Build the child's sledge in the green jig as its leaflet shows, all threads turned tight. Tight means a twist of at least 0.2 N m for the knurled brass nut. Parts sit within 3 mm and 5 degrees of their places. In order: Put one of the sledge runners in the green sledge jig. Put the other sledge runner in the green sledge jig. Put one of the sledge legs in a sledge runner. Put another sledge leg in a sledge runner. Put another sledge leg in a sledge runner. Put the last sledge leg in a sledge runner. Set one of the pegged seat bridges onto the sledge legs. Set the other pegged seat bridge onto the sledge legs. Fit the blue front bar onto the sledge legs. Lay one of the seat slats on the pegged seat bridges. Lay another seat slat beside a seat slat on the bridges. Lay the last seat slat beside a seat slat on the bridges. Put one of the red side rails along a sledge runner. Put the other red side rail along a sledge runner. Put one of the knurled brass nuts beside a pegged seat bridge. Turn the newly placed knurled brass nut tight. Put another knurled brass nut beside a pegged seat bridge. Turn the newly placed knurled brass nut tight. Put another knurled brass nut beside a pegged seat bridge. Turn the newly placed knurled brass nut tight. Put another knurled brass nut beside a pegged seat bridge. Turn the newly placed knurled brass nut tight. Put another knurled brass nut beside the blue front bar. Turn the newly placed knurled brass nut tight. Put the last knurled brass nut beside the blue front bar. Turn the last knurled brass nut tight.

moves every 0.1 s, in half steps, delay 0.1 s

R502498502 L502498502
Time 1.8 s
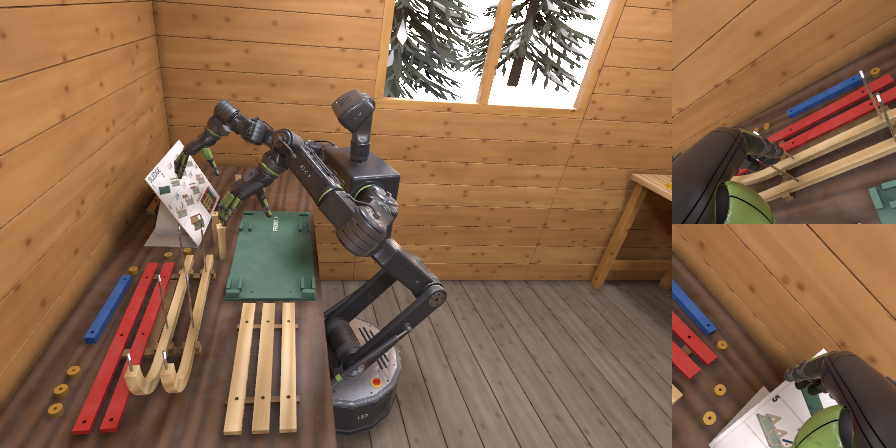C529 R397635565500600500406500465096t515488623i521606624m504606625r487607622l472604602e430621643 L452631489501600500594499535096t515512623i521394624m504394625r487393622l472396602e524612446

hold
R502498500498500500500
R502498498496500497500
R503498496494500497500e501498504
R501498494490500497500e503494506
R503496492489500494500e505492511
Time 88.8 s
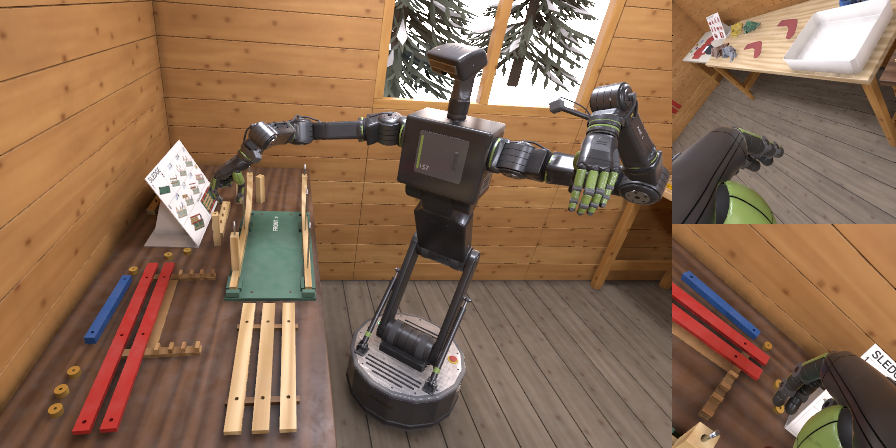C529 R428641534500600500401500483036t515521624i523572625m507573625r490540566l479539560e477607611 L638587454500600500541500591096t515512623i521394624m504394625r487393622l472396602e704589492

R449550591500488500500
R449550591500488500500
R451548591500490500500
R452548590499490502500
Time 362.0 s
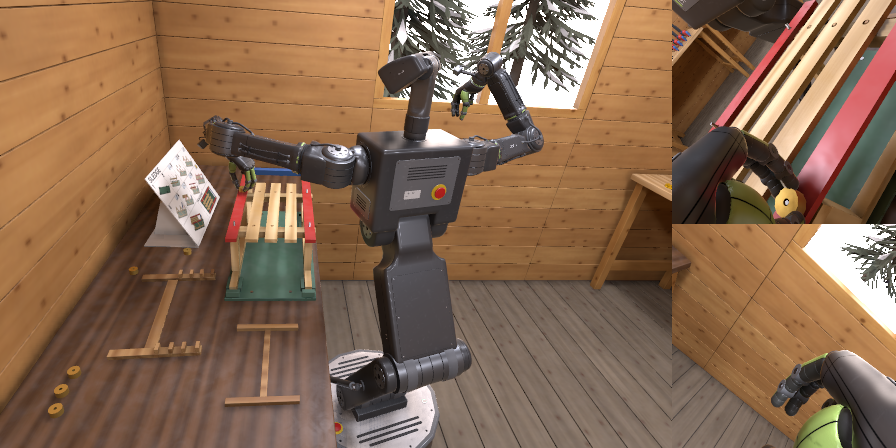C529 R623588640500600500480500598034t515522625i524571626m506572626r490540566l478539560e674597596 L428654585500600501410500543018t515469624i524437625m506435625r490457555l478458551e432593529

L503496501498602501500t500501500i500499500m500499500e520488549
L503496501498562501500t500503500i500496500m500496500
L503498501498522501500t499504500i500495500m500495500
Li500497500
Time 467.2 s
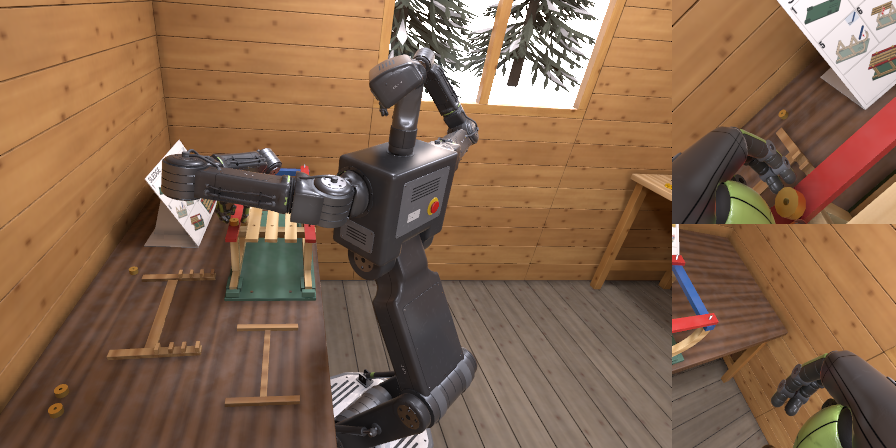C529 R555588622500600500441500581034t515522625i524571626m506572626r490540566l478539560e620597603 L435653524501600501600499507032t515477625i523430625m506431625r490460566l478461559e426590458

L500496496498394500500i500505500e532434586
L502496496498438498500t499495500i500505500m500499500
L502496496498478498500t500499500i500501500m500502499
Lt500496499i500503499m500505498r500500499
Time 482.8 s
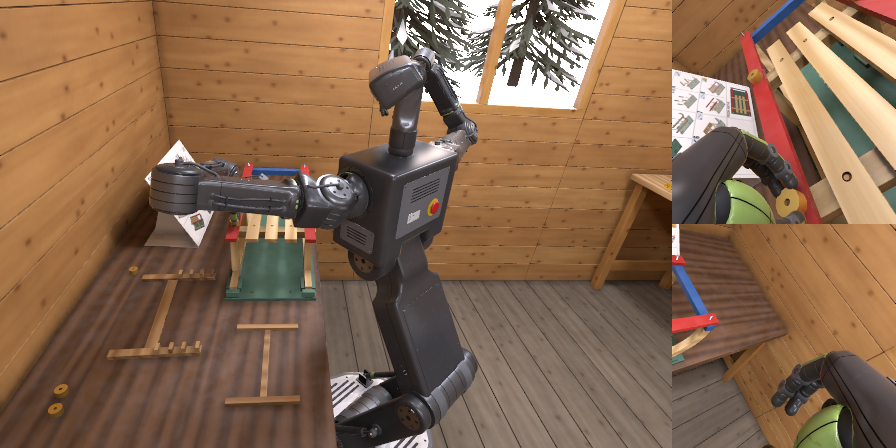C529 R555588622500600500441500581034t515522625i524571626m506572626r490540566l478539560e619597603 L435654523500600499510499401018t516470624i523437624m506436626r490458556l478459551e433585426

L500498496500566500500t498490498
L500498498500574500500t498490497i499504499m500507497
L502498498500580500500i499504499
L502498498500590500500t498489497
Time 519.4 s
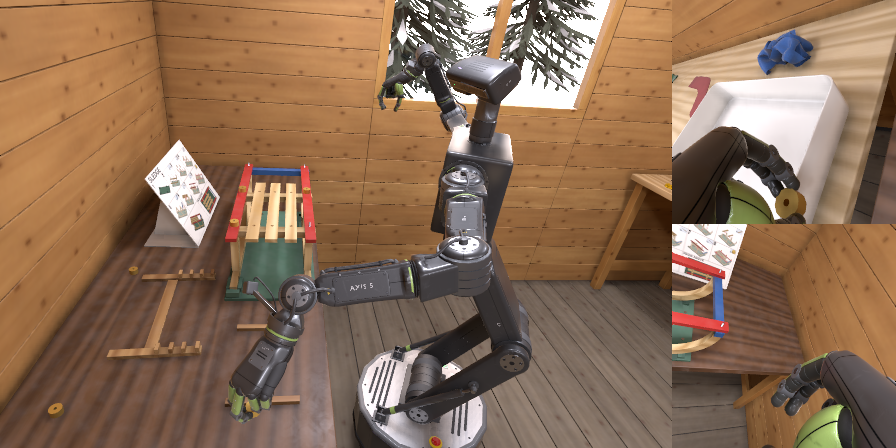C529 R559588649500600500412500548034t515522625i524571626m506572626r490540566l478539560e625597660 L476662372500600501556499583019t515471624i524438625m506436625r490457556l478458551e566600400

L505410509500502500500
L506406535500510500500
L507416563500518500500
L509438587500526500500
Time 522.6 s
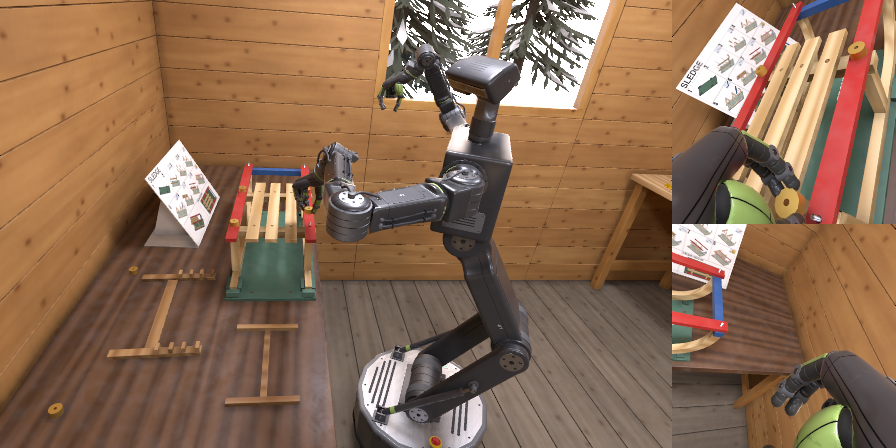C529 R559588650500600500412500548034t515522625i524571626m506572626r490540566l478539560e625597660 L491645531501600499578499437019t515471624i524438625m507436624r490457556l478458551e516600439

L501506496502500501500
hold
hold
hold
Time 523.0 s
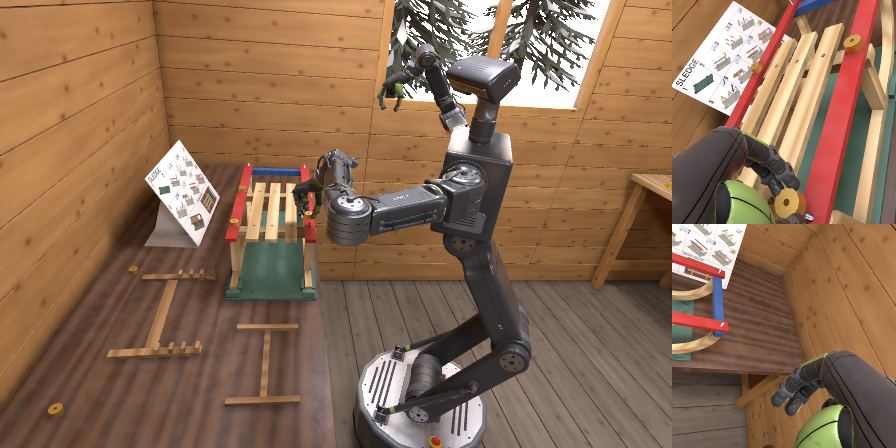C529 R559588650500600500412500548034t515522625i524571626m506572626r490540566l478539560e625597660 L491648531500600500578500437019t515471624i524438625m507436624r490457556l478458551e516602439

hold
L500498494
hold
hold
hold
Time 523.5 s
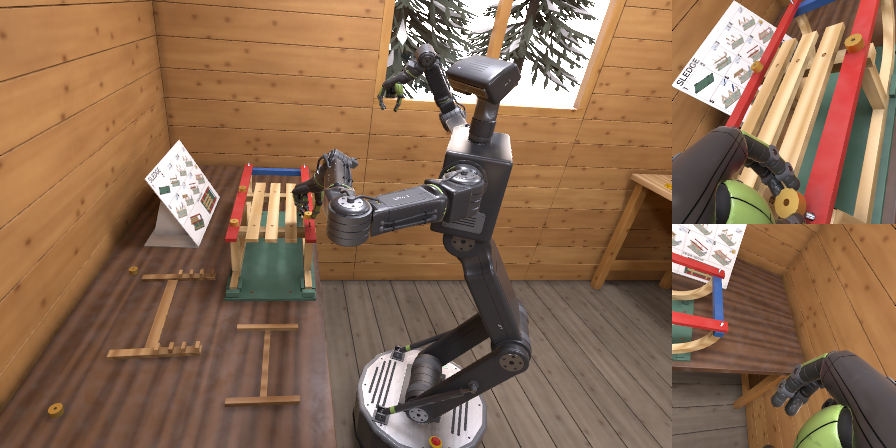C529 R559588650500600500412500548034t515522625i524571626m506572626r490540566l478539560e625597660 L491648531500600500578500437019t515471624i524438625m507436624r490457556l478458551e516602438

L504504495502500501500
L507510494504500500500t502489497
L507512492507500498500
L507510494
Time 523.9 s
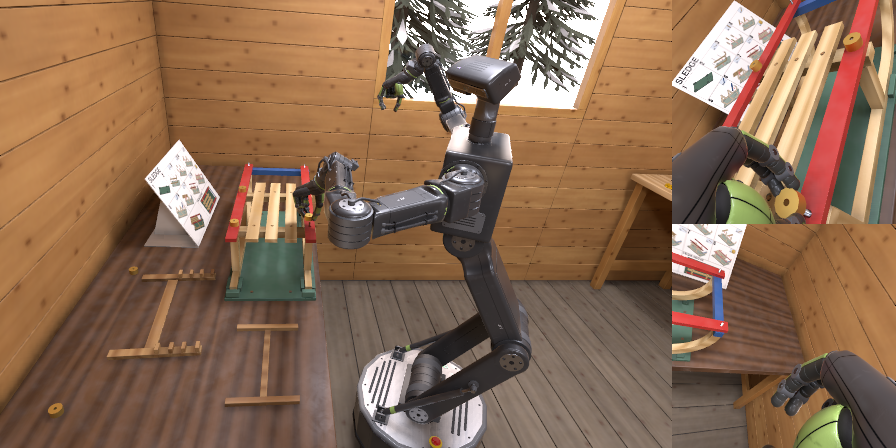C529 R559588650500600500412500548034t515522625i524571626m506572626r490540566l478539560e625597660 L492649530501600502578501437019t515471624i524438625m507436624r490457556l478458551e517603437

L504504495503500499500
L503502497
L501502498
L503508499
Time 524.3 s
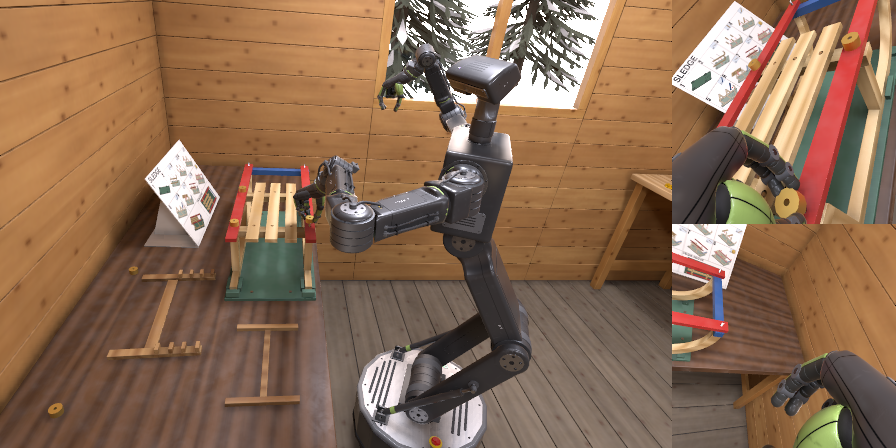C529 R559588650500600500412500548034t515522625i524571626m506572626r490540566l478539560e625597660 L493651530501600504578501437019t515471624i524438625m507436624r490457556l478458551e518604435

L503510499
L501508498
L501504498
hold
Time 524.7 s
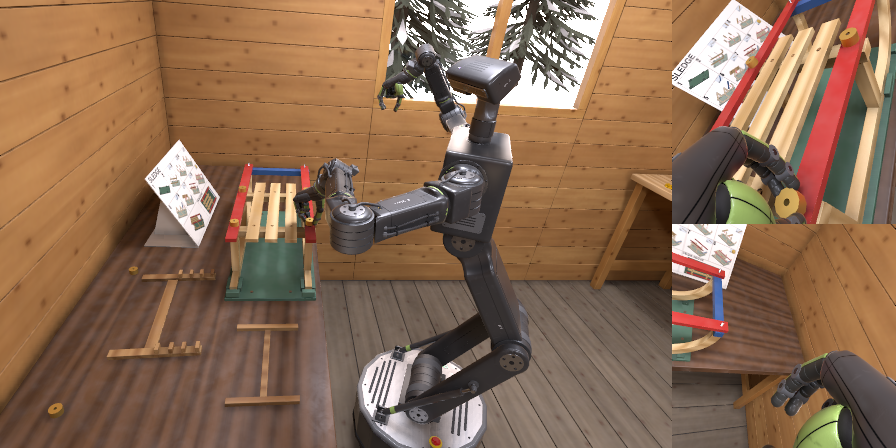C529 R559588650500600500412500548034t515522625i524571626m506572626r490540566l478539560e625597660 L493653530501600504578501437019t515471624i524438625m507436624r490457556l478458551e518605436

hold
hold
L501502496t502488497m499506498
L501506498501506498500i499506498
L501506498501534498500e508490486
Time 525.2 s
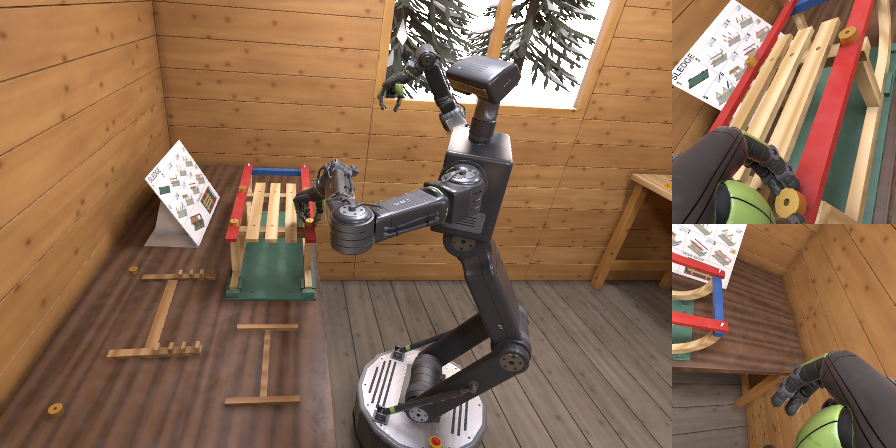C529 R559588650500600500412500548034t515522625i524571626m506572626r490540566l478539560e625597660 L493654530502600504578501437019t516471624i524438626m506436624r490457556l478458551e518605436

L501500496500564500500t501488497
L501500496499578502500
L501500498501580503500
L501500498502580501500
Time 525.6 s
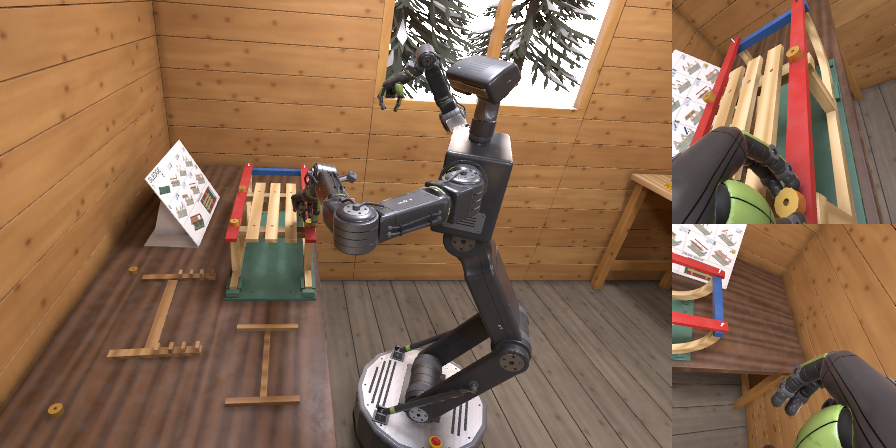C529 R559588650499600500412500548034t515522625i524571626m506572626r490540566l478539560e625597660 L493654530503600502542501409018t516470624i524438625m506436624r490457556l478458551e519603433

L501500498500580500500e483502526
Re503496499 L501500498500584500500
L500500500500590500500
L502502501500598500500
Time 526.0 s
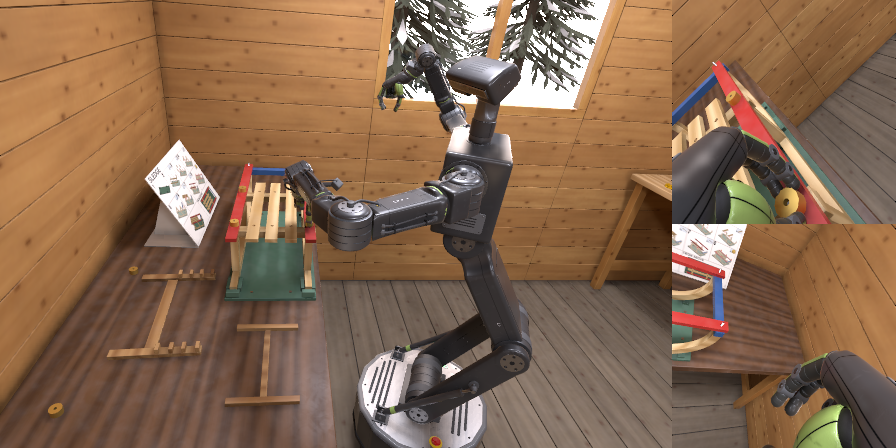C529 R559588650500600500412500548034t515522625i524571626m506572626r490540566l478539560e625597660 L493654530504600500483501401018t516471624i524438625m506437624r490457556l478458551e517604437

L502502501498608499500
L502502501498616499500t498487496e464504606
L504502501498618499500
L504502500497618501500
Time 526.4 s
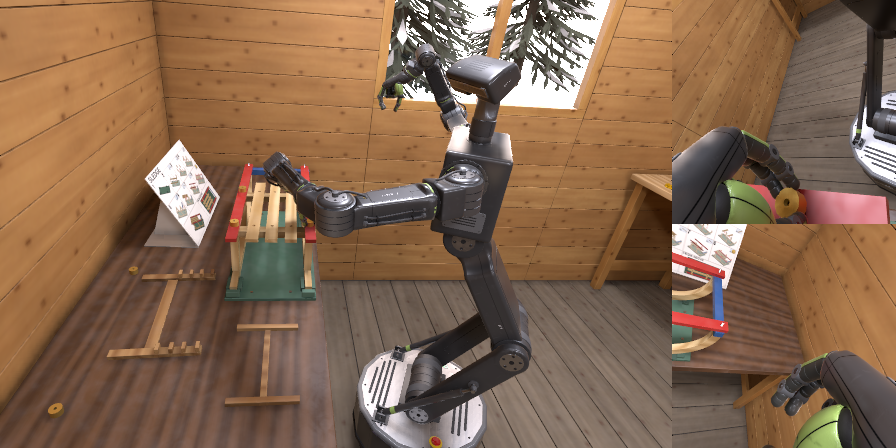C529 R559588650500600500412500548034t515522625i524571626m506572626r490540566l478539560e626597660 L492654530503600498418501443018t517471624i524438625m506437624r490457556l478458551e509607455

L506502502497620501500e484474612
L507502503497620501500e491442600
L507500503497622501500i499504498m500504499e502416593
L506500502497620501500t499493499i499502500m500502500e508424576
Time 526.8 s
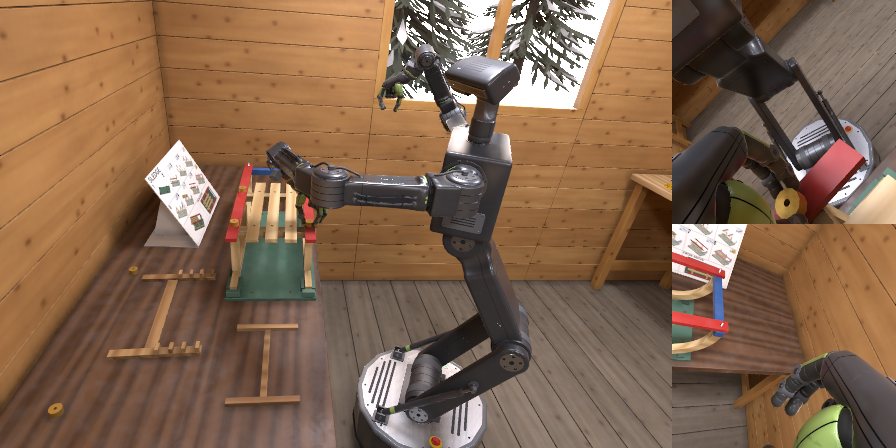C529 R559588650500600500412500548034t515522625i524571626m506572626r490540566l478539560e625597660 L492654529500600496404501527018t517472624i524439625m506438624r490457556l478458551e506600477

L506502502497620501500t499500500i500501500m500499500e512442556
L506500500498594499500t499502500i500499500m500498500e511454537
L504500500498548499500t498504500i500497500m500496500
Lt499504500i500497499m500496500
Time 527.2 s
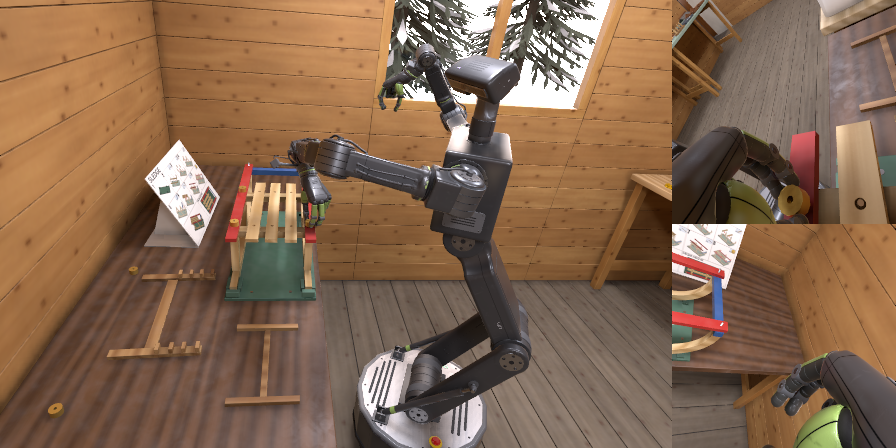C529 R559588650499600500412500548034t515522625i524571626m506572626r490540566l478539560e626597660 L493654530498600497447502585022t517473624i525436626m506436624r490457556l478458551e507587488

Lt500503500
hold
L501498496
L501498496499492502500t499500500i499498501m500499501r500501502l500502502
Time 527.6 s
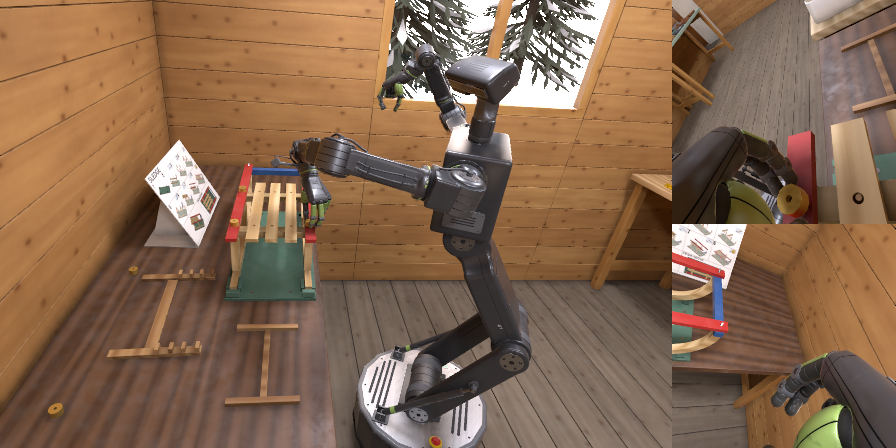C529 R559588650500600500412500548034t515522625i524571626m506572626r490540566l478539560e625597660 L492654530497600496448502586028t517476624i525433625m506433624r490457556l478458551e508586489

L498494495502450501500i499497501m500498501r500502506l500502505
L493492491503406499500m500498501r500501504l500501504e494516476
L493494491503384499500t499500500m500498500r500501503l500500503e493518458
L498496493502380501500r500502504e493512441
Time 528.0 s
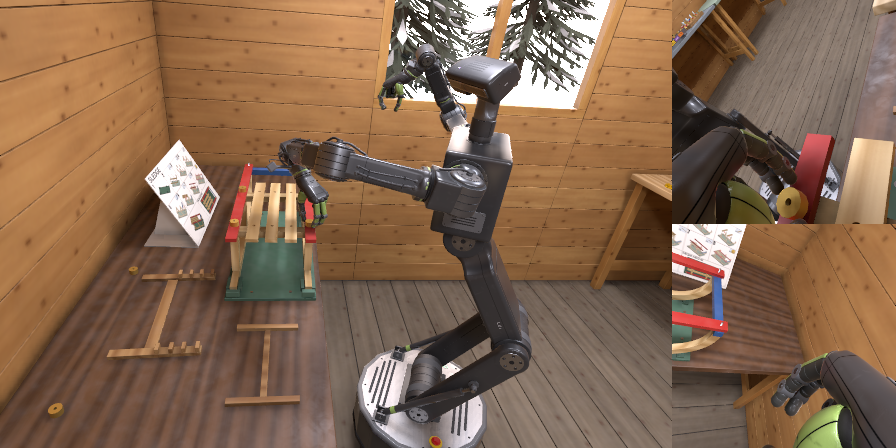C529 R559588650499600500412500548034t515522625i524571626m506572626r490540566l478539560e625597660 L492653529499600496416501554030t516476624i524430626m506431625r490459561l478460555e507588486

L502498494503380499500l500500502
L504498495503380499500e503502405
L504498495502380501500r500500502e511492397
L503496497502380501500l501500502e522484390
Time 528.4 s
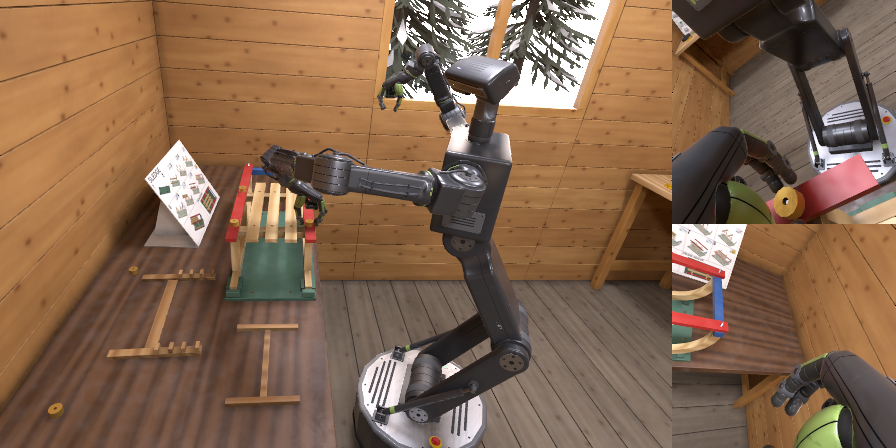C529 R559588650500600500412500548034t515522625i524571626m506572626r490540566l478539560e625597660 L492654529502600496405501469031t515477624i524430626m506430625r490461564l478460557e507590470

L503498497504380501500r500499501
L503498497504382501500r500499501e540470400
L505496498504390501500l500501501
L504496500504398501500e537444450
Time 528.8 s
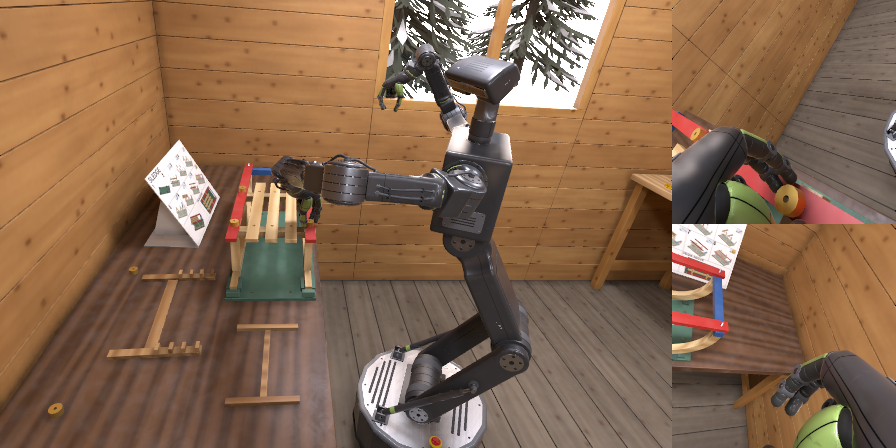C529 R559588650500600500412500548034t515522625i524571626m506572626r490540566l478539560e626597660 L492654529503600498463500407031t515477624i524430626m506430625r490460566l479460559e513585448

L506496502504416501500
L504496501502442501500
L504498501500460500500
L503500499499466502500
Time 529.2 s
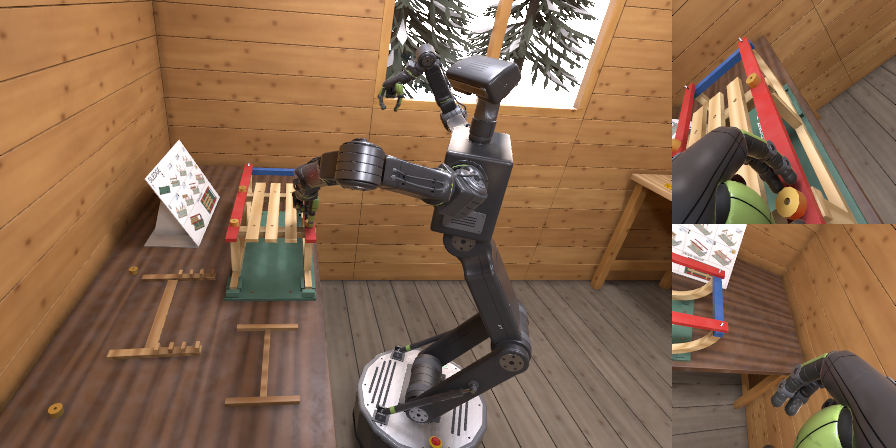C529 R559588650500600500412500548034t515522625i524571626m506572626r490540566l478539560e626597660 L492654529503600501516500401031t515477624i524430626m506430625r490460566l478461559e519573442

L503498497499466502500e512448529
L503498497500466500500e509472516
L504498500500464500500e504490506
L503498499500462500500e499506497
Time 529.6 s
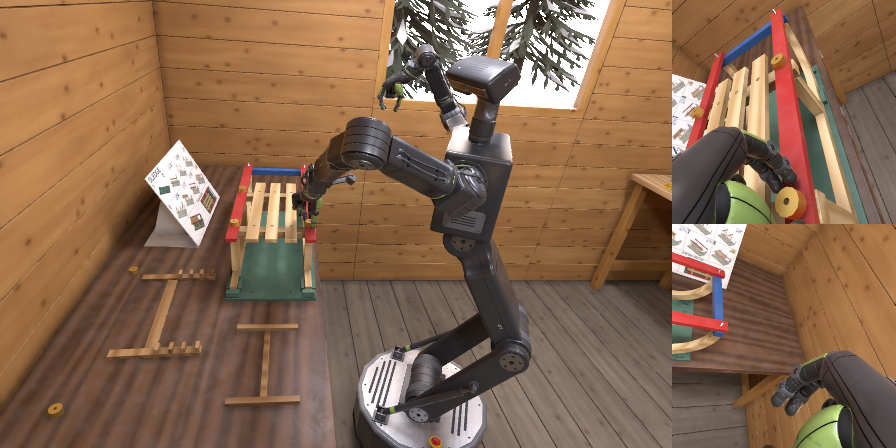C529 R559588650500600500412500548034t515522625i524571626m506572626r490540566l478539560e625597660 L493654529502600501540500408031t515477624i524430626m506430625r490460566l478461559e521563447

L503498499500458500500e491528484
L501500498500452500500e485546477
L498498499502450501500e483552483
L498496499502452501500e483548493
